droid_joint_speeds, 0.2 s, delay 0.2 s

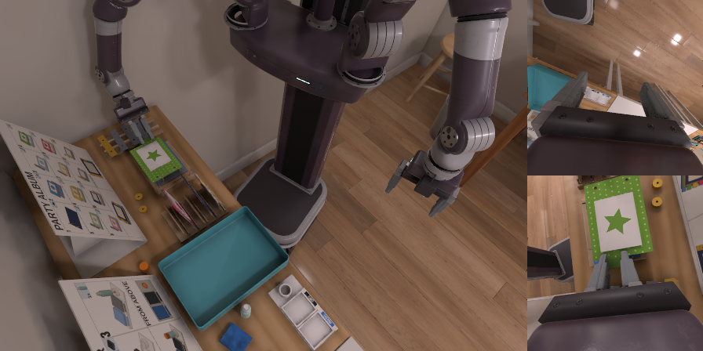R joints 38 71 16 77 52 45 22, 428 -320 881, 17 58 -79, 96 -30 -1, 23. L joints 48 13 31 100 0 37 -48, 302 452 1110, 0 0 -100, 0 100 0, 94. Torso joints 860. Base. Camera 828 361 1765, -48 -27 -83, -56 82 6

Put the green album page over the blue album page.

[0.01, -0.01, 0.02, 0.02, 0.02, -0.02, -0.04, 1.00, 0.00, 0.00, 0.00, 0.00, 0.00, 0.00, 0.00, 0.00, 0.000, 0.000, 0.000, 0.00]
